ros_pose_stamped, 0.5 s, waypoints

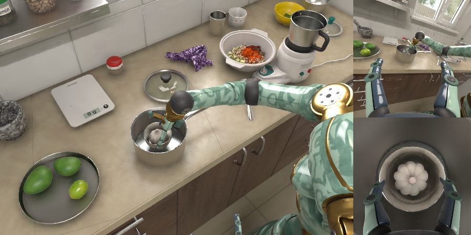R 489 -179 62, 40 5 -92, 12 -99 0, 83, tips 0 -47 96, 0 47 96. L 292 158 245, 48 -87 -7, -85 -49 21, 83, tips 0 50 96, 0 -49 97. Camera 329 394 875, 11 -62 -78, -98 -18 0
right_pose: {position: {x: 0.4890, y: -0.1788, z: 0.0616}, orientation: {x: -0.977, y: -0.060, z: -0.206, w: 0.014}}
right_gripper: {position: 0.0830}
right_thumb: {thumb_x: 0.0000, thumb_y: -0.0473, thumb_z: 0.0963}
right_index: {index_x: 0.0000, index_y: 0.0467, index_z: 0.0965}
left_pose: {position: {x: 0.2925, y: 0.1583, z: 0.2449}, orientation: {x: 0.667, y: -0.302, z: 0.547, w: 0.406}}
left_gripper: {position: 0.0832}
left_thumb: {thumb_x: 0.0000, thumb_y: 0.0497, thumb_z: 0.0964}
left_index: {index_x: 0.0000, index_y: -0.0494, index_z: 0.0967}

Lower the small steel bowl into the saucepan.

right_pose: {position: {x: 0.4882, y: -0.1792, z: 0.0399}, orientation: {x: -0.976, y: -0.061, z: -0.210, w: 0.016}}
right_gripper: {position: 0.0684}
right_thumb: {thumb_x: 0.0000, thumb_y: -0.0322, thumb_z: 0.0996}
right_index: {index_x: 0.0000, index_y: 0.0189, index_z: 0.0994}
left_pose: {position: {x: 0.2926, y: 0.1589, z: 0.2448}, orientation: {x: 0.667, y: -0.302, z: 0.547, w: 0.406}}
